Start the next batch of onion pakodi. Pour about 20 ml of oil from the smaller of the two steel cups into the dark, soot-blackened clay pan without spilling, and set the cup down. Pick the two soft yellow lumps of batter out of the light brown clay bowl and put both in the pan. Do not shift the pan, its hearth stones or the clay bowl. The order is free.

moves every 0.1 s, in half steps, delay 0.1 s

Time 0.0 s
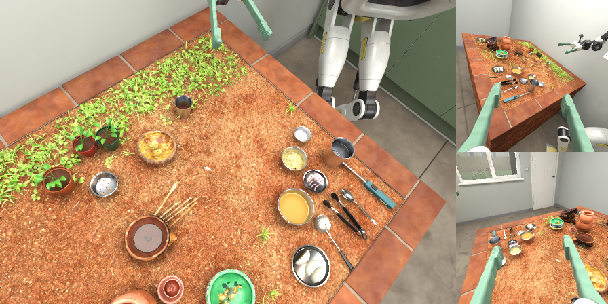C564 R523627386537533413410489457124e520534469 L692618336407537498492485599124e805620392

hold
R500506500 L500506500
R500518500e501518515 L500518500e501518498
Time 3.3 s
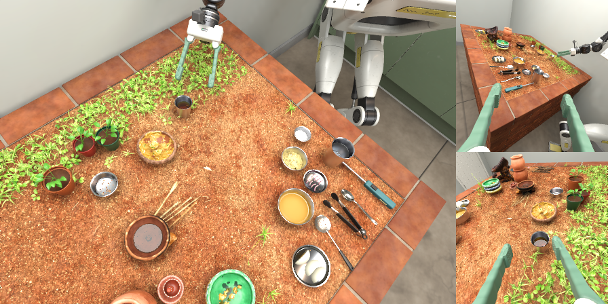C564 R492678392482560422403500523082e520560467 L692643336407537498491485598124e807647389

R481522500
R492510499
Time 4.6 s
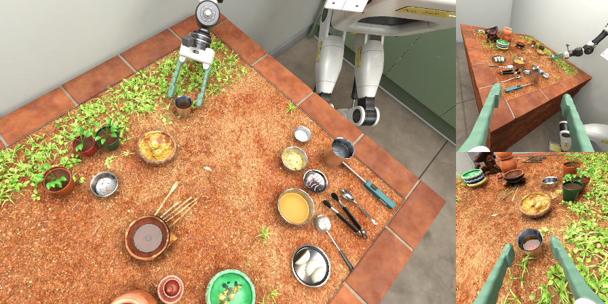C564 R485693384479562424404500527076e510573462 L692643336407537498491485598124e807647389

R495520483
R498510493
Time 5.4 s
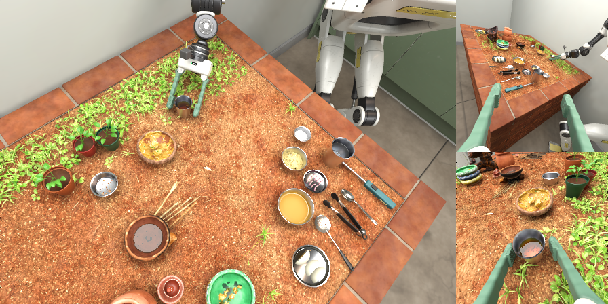C564 R484699380478562424404500528065e507578460 L692643336407537498491485598124e807647389

hold
R500500500
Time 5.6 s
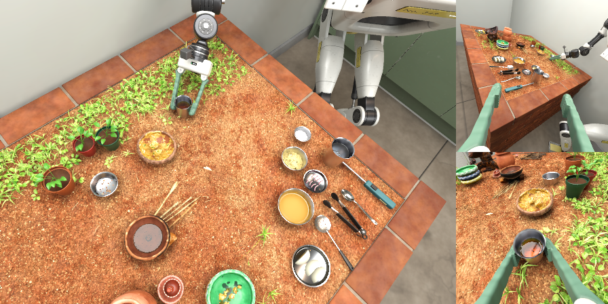C564 R484698380478562424404500528044e507578460 L692643336407537498491485598124e807647389

hold
hold
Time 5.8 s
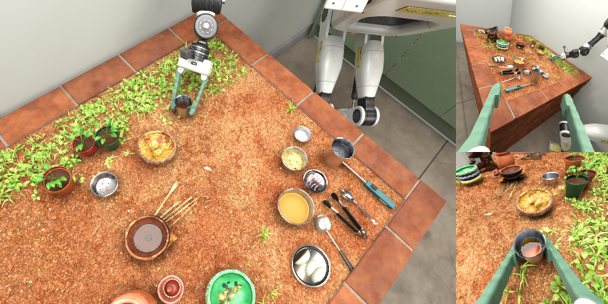C564 R484698380478562425404500528043e507578460 L692643336407537498491485598124e807647389

R500490500
R500478500
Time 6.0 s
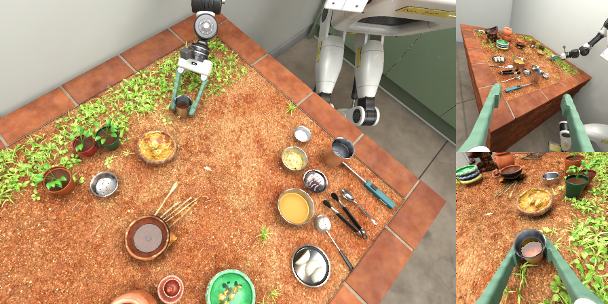C564 R484698380478562425404500528043e507578460 L692643336407537498491485598124e807647389

R501458498
R501442492
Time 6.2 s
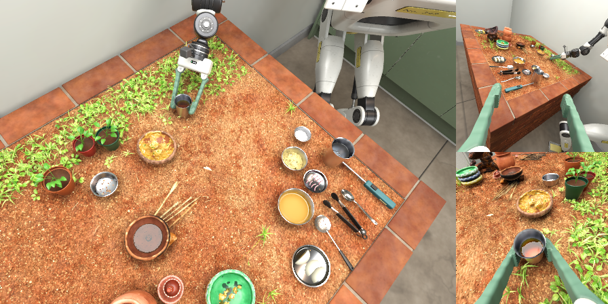C564 R484696380478562425404500528043e508576460 L692643336407537498491485598124e807647389

R500432470501502496500
R498432446500508494500
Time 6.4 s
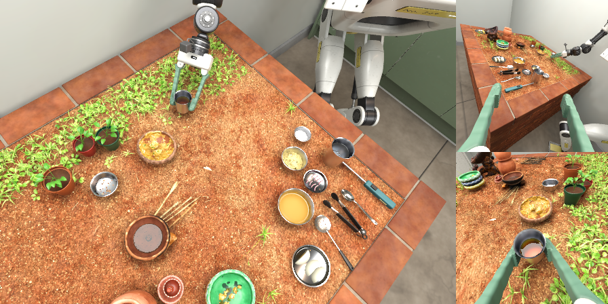C564 R484690379477562424404500528043e511571461 L692643336407537498491485598124e807647389

R494452421500516489500
R493476404498522487500
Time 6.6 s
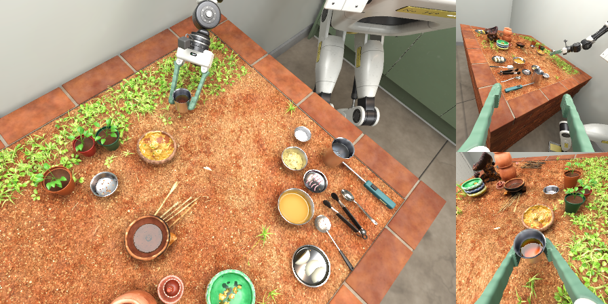C564 R484682374477562425405502531043e515564459 L692643336407537498491485598124e807647389

R494492396497526484500
R496500397498530482500
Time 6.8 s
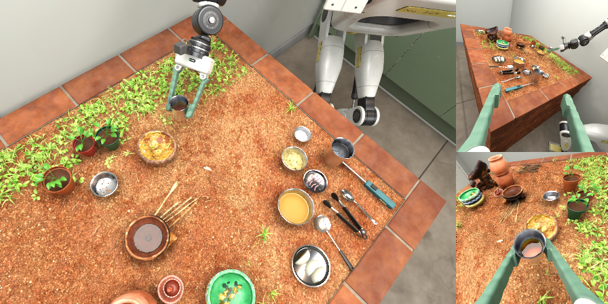C564 R483679363474563427408507539043e515563455 L692643336407537498491485598124e807647389

R495502399498530480500e492520432
R496502401498530480500e493522428
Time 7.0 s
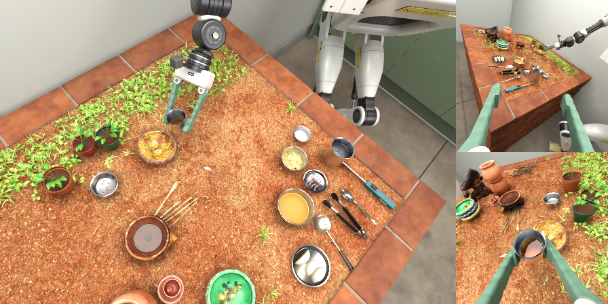C564 R483679351471565429414514549043e514565448 L692643336407537498491485598124e807647389

R495502405496532480500e495526428
R494504407496532480500e501528424
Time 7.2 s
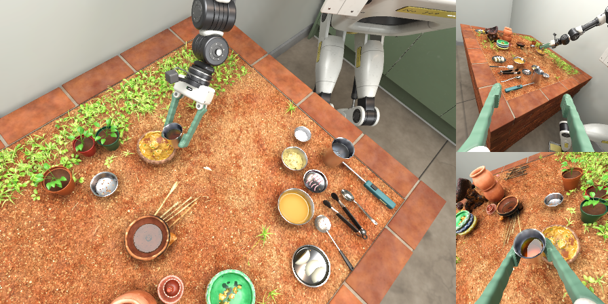C564 R482680340468567433421520558043e513568440 L692643336407537497491485598124e807647389

R497504406496530480500e507526418
R497500406498530480500
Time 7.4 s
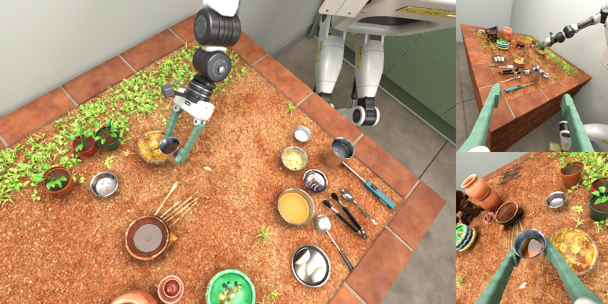C564 R481681330465568436431527567043e513571432 L692643336407537497491485598124e807647389

R497500406498530480500
R498502404496530480500
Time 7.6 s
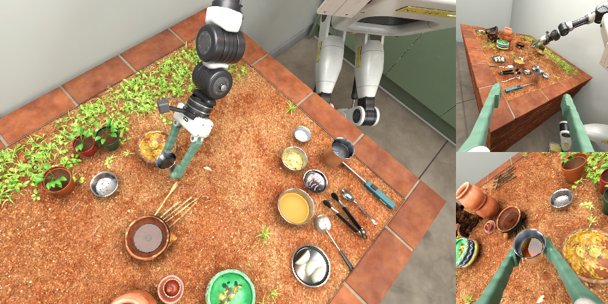C564 R481681320463571440442532574043e515574422 L692643336407537497491485598124e807647389

R497502399496530482500
R495502399498530482500
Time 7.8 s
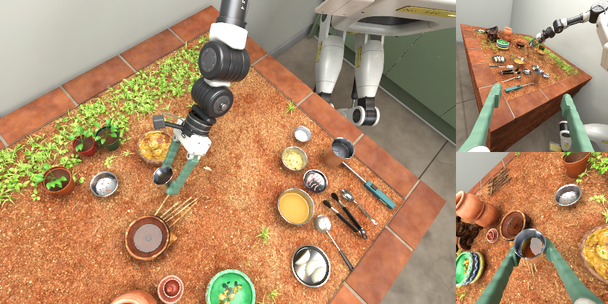C564 R480681309462574444454537580043e518577412 L692643336407537497491485598124e807647389

R498502402498526482500
R499500406496522486500
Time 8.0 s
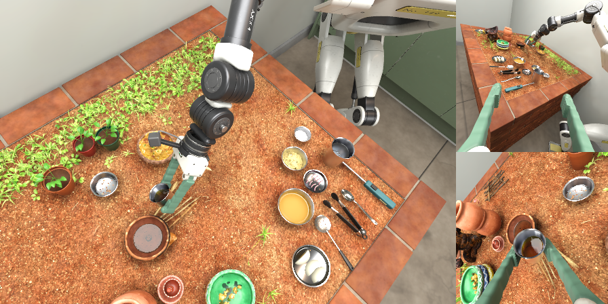C564 R479682298461576448466540585043e523581400 L692643336407537497491485598124e807647389

R497500418497518490500
R497500431496516492500e539560435
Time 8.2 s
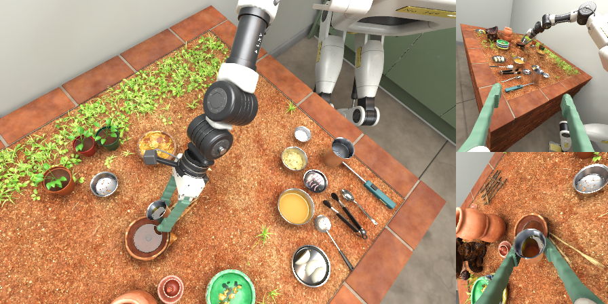C564 R479682287461578451477543587043e529587390 L692643336407537497491485598124e807647389

R498498451498510495500
R498498470499504497500
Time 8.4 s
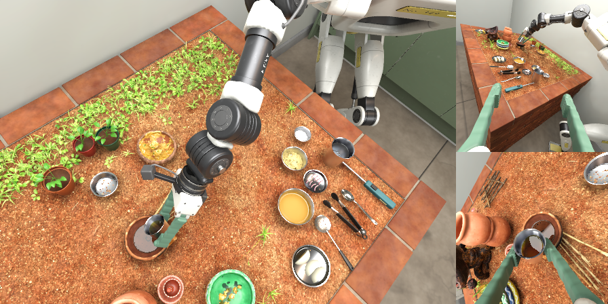C564 R479682279461579453484544588043e534594383 L692643336407537497491485598124e807647389

R499496485498502499500
R499498496
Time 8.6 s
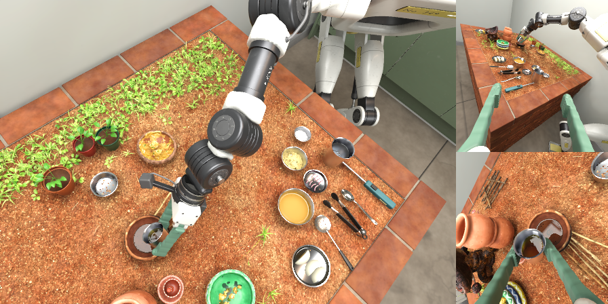C564 R479683276461580454486544589043e536597379 L692643336407537498491485598124e807647390

hold
hold
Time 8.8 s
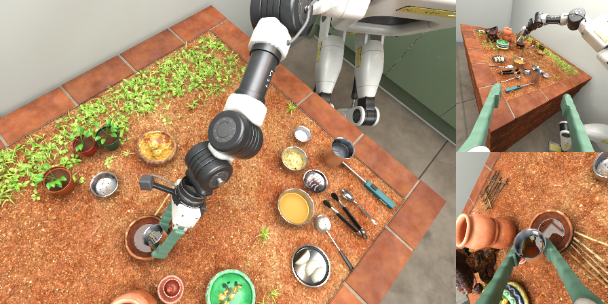C564 R479682275461580454487545588043e537598379 L692643336407537498491485598124e807647390

hold
hold
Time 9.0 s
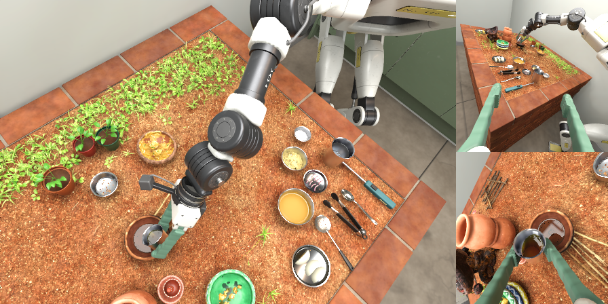C564 R479683275461580454486545588043e537598379 L692643336407537498491485598124e807647390

hold
hold
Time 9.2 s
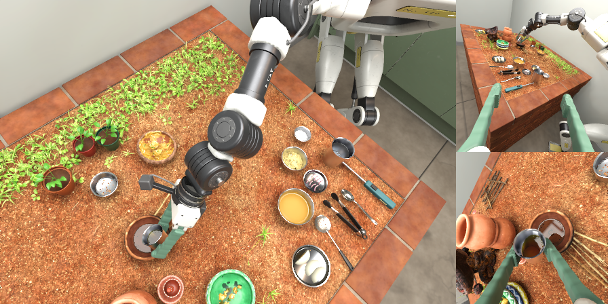C564 R479682275461580454486545588043e537598379 L692643336407537498491485598124e807647390

hold
hold
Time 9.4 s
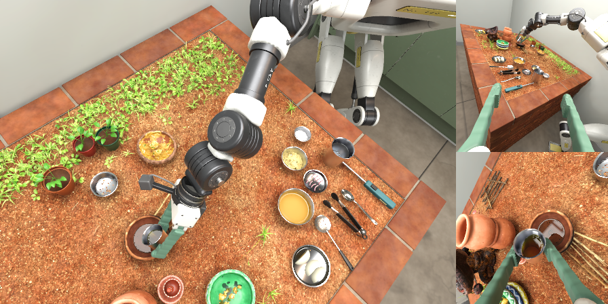C564 R479682275461580454486545588043e537598379 L692643336407537498491485598124e807647390

hold
hold
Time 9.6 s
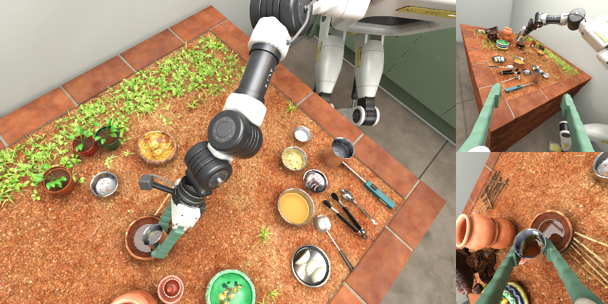C564 R479682275461580454486545588043e537598379 L692643336407537498491485598124e807647390

hold
R498498499498504495500
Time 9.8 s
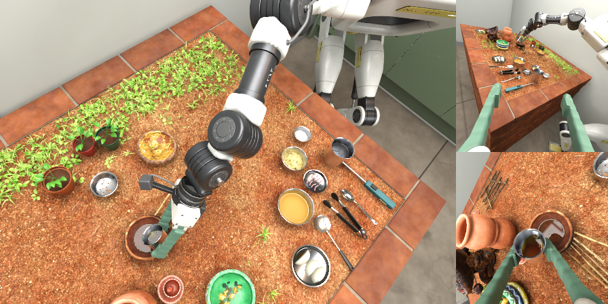C564 R479682275461580454486545588043e537598379 L692643336407537498491485598124e807647390

R499498497493510489500
R499498496488514485500
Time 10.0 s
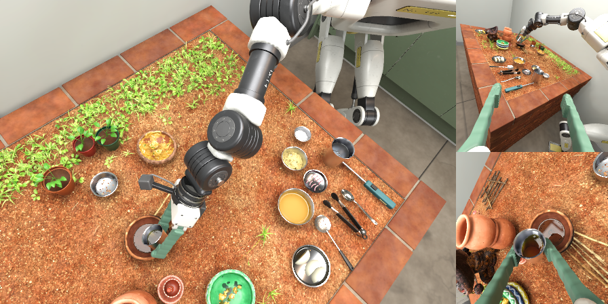C564 R479682275461580454488546588043e537598379 L692643336407537498491485598124e807647390

R498498495484518484500
R496498494485518482500
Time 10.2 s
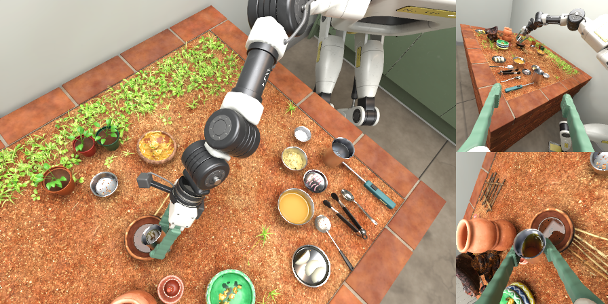C564 R478682275463580452496550587043e535599380 L692643336407537498491485598124e807647390

R496500494485516482500
R498498495483516483500
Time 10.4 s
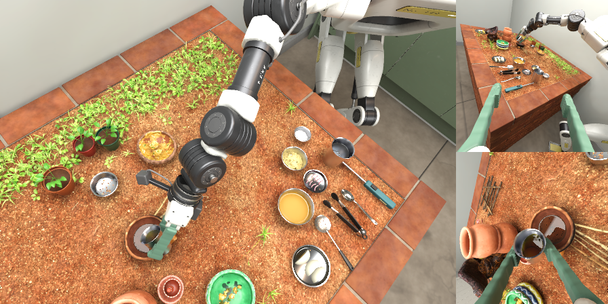C564 R478682274465579450505555583043e534600381 L692643336407537498491485598124e807647390

R497498497482518485500
R495498496482516485500
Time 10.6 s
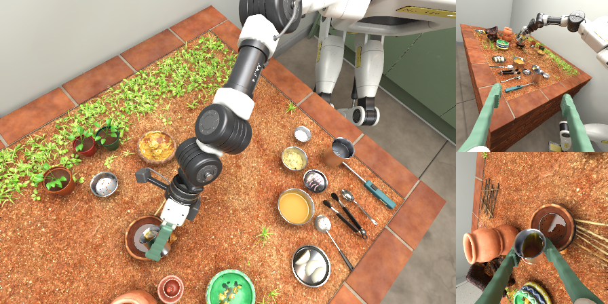C564 R478682273467578447514559579043e531600383 L692643336407537498491485598124e807647390

R495500496482514485500
R495500496480514485500
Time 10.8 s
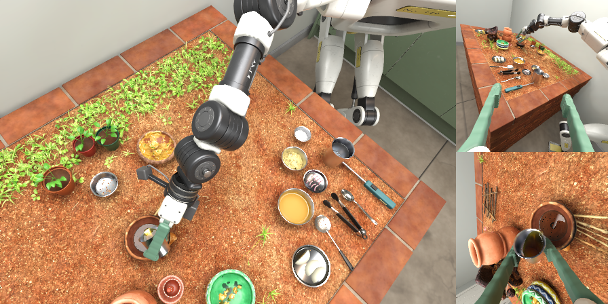C564 R477682273468576444523564574043e529601385 L692643336407537498491485598124e807647390

R497500497479512486500
R498500499484510490500
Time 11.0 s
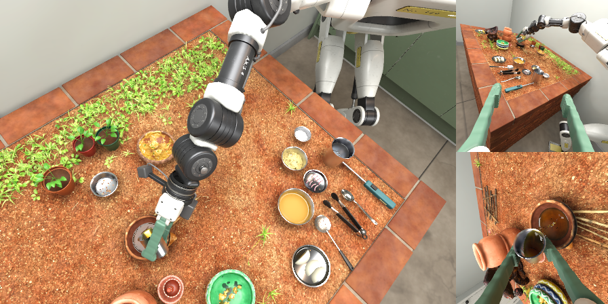C564 R477682273469574440531567567043e526602388 L692643336407537498491485598124e807647390

R498498499490506492500
R498498499495504496500
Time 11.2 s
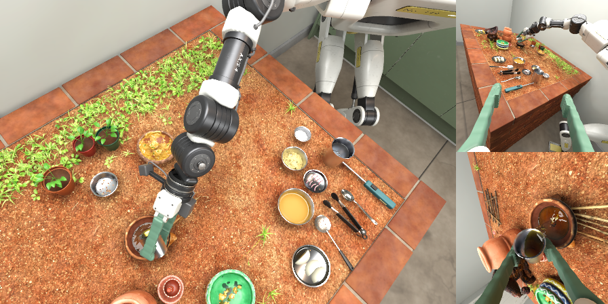C564 R476682272469571437536570561043e523602390 L692643336407537498491485598124e807647390

hold
R502500501500500500500
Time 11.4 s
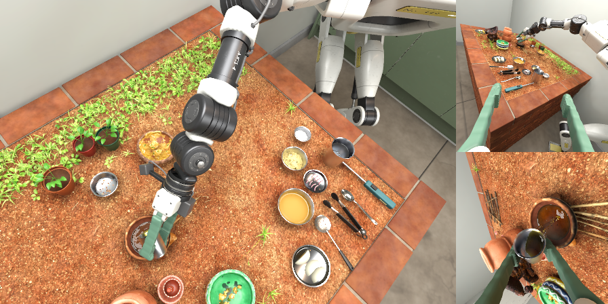C564 R476682272470570436538571559043e522603391 L692643336407537498491485598124e807647390

hold
R500500500
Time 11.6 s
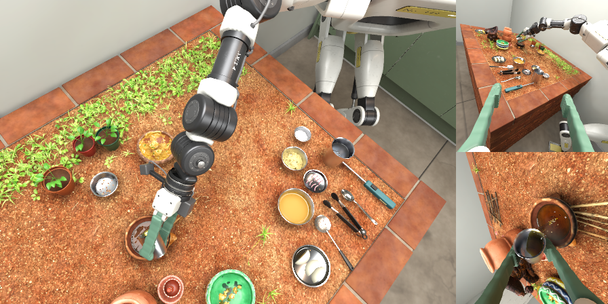C564 R476682272469570436538571559043e522603391 L692643336407537498491485598124e807647389

R500500500502500501500
R502500501507496505500
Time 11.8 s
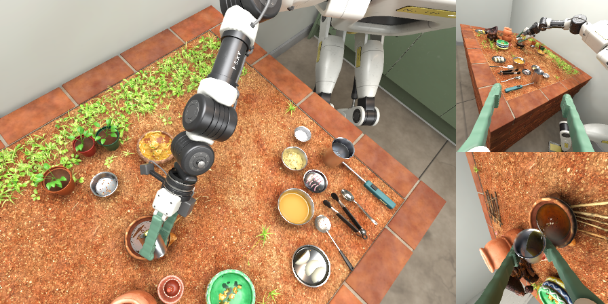C564 R476682272469570436538571559043e522603391 L692643336407537498491485598124e807647389

R504500501512492508500
R504498501515490512500
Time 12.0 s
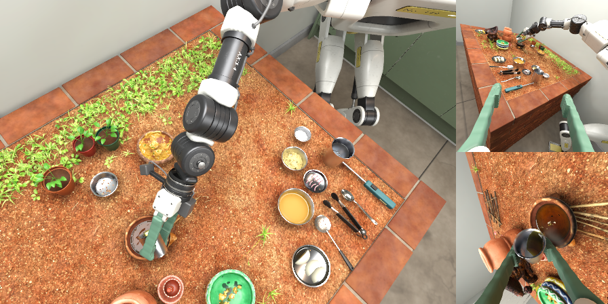C564 R476682272469571437537570561043e523602390 L692643336407537498491485598124e807647390

R504498501519488513500
R503500503519486513500
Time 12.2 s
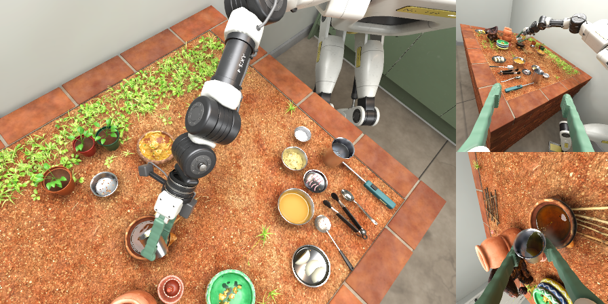C564 R477682273469573440531568566043e525602388 L692643336407537498491485598124e807647389

R505500504518486515500
R505500504518486515500
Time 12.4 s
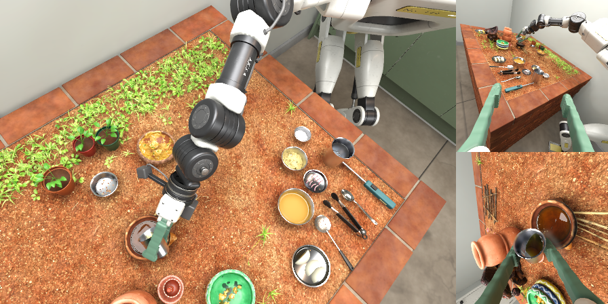C564 R477682273468576443524564573043e528601385 L692643336407537498491485598124e807647389

R503498503516484516500
R504500506516484516500
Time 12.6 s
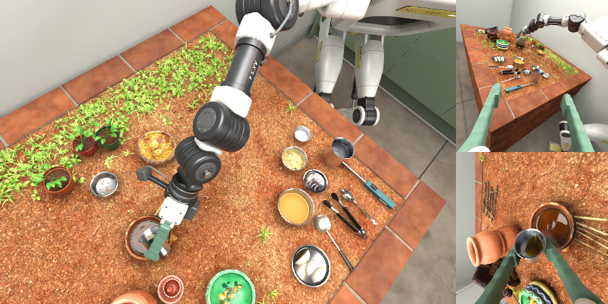C564 R478682273467578447516560578043e531600383 L692643336407537498491485598124e807647389

R504500506516484516500
R502500505516484516500
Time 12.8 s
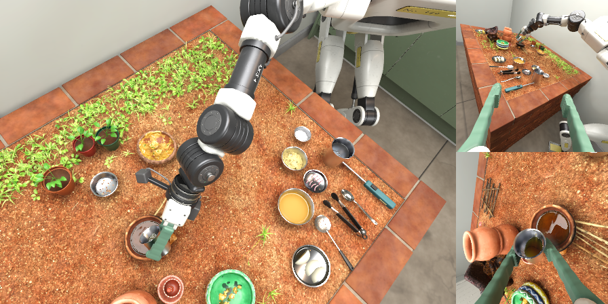C564 R478682274465579449507556582043e533600381 L692643336407537498491485598124e807647390

R502502505514484515500
R502502505512486515500
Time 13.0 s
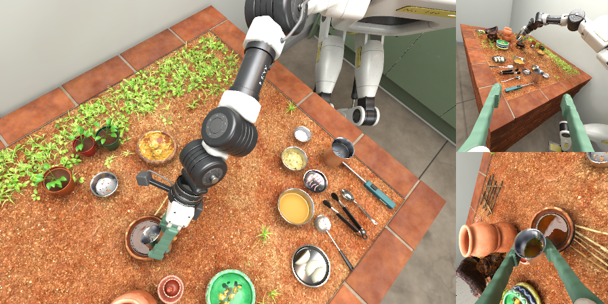C564 R478682274464580452498551586043e535599380 L692643336407537498491485598124e807647389

R501502504509488512500
hold
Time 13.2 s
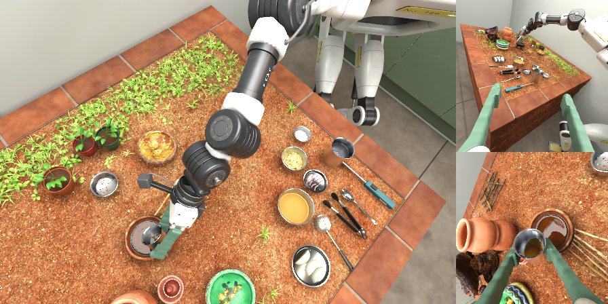C564 R479682275462580453491547588043e536598379 L692643336407537498491485598124e807647389

R500500500501498503500
hold
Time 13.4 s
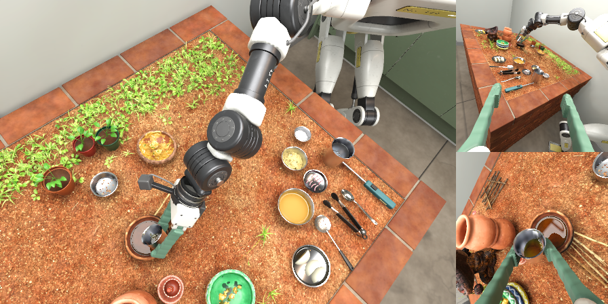C564 R479682275461580454487545588043e537598379 L692643336407537498491485598124e807647389

R499500502500500500500
hold
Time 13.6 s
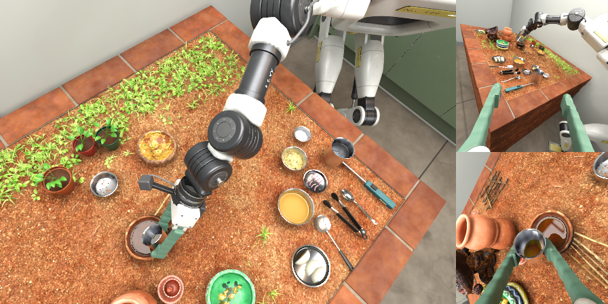C564 R479682275461580454486545588043e537598379 L692643336407537498491485598124e807647390

hold
hold
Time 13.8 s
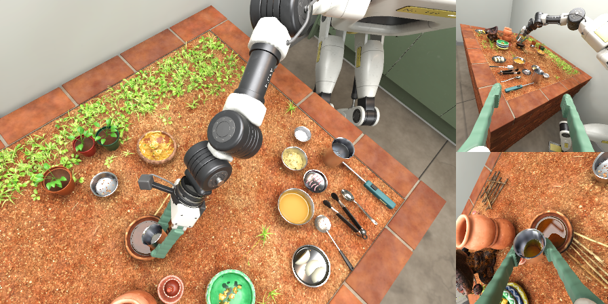C564 R478682275461580454487545588043e537598379 L692643336407537498491485598124e807647390

R501498509500498500500
R502498520499496502500
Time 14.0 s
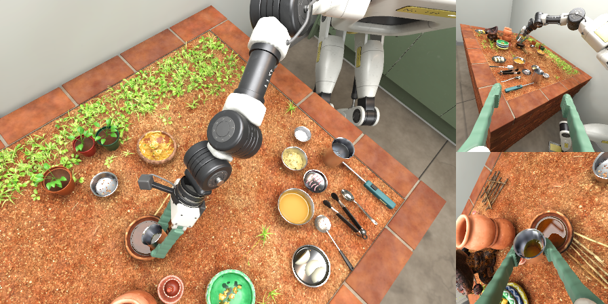C564 R478682275461580454487545588043e537598379 L692643336407537498491485598124e807647390

R501496539501492504500
R501496558502488507500
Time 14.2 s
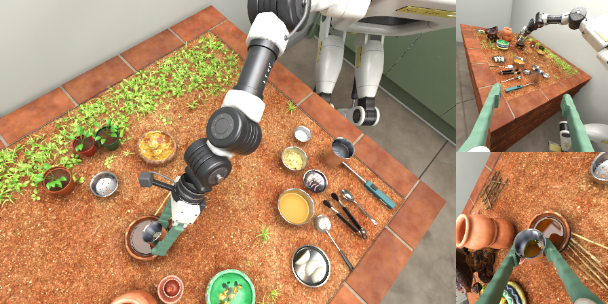C564 R479682277461579453485545588043e535595381 L692643336407537498491485598124e807647390

R504496573500482511500e440454581
R504496586502478513500e435460594
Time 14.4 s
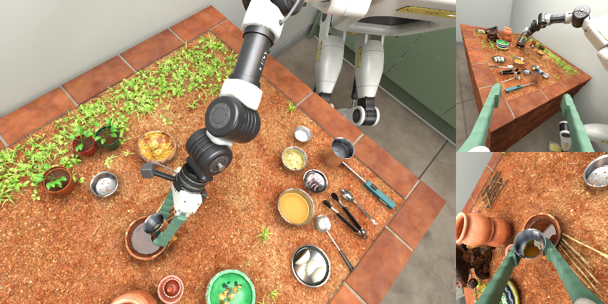C564 R479682284461578452480544588043e530590387 L692643336407537498491485598124e807647390

R506496593503474516500
R505496595504470518500
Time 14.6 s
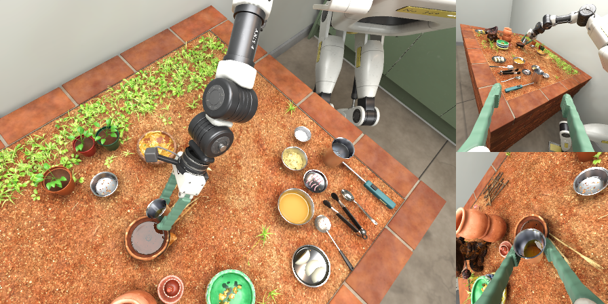C564 R479681293460576448470542585043e523585398 L692643336407537498492485598124e807647389

R505494589504470518500
R505496584502472518500
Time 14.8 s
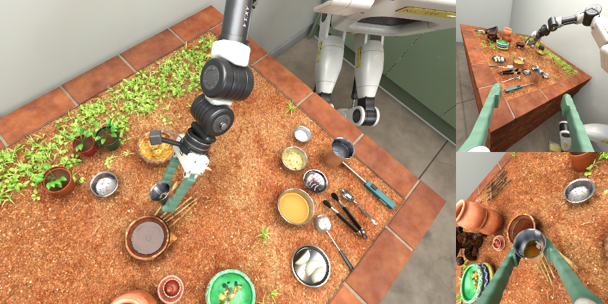C564 R480681304461574445457539582043e517582410 L692643336407537498492485598124e807647389

R503498577503474516500
R503498571503476516500e475494583
